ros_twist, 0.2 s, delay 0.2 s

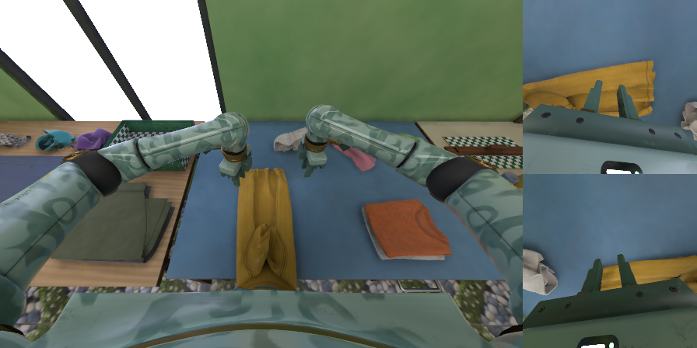R 510 -159 874, -1 0 -100, -99 -10 1, 28. L 466 74 882, -2 1 -100, 93 -38 -2, 28. Base. Head 0 54. Camera 137 0 1369, 58 0 -81, 0 -100 0

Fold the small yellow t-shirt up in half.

right_twist: {linear: {x: 0.070, y: 0.121, z: -0.060}, angular: {x: 0.00, y: 0.00, z: -0.16}}
right_gripper: {position: 0.028}
left_twist: {linear: {x: 0.136, y: 0.013, z: -0.069}, angular: {x: 0.00, y: -0.01, z: 0.59}}
left_gripper: {position: 0.028}
cmd_vel: {linear: {x: 0.000, y: 0.000}, angular: {z: 0.00}}
head: {pan: 0.00, tilt: 0.00}
